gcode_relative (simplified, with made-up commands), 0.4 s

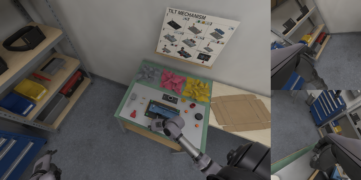R 281 -268 795, 14 -21 -97, 51 85 -11, 31, tips 15 24 124, 22 69 125, 5 70 125, -11 40 65, -27 37 59. L 456 339 889, 0 0 -100, -100 0 0, 96, tips 15 12 123, 26 -105 124, 5 -106 125, -16 -106 122, -40 -102 103. Base. Head -36 60. Camera 214 -39 1668, 41 -29 -87, -58 -81 0

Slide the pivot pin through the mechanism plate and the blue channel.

T1 G91 G1 X0.1 Y-1.3 Z-0.4 A4.8 B3.5 C-0.4 S30.4
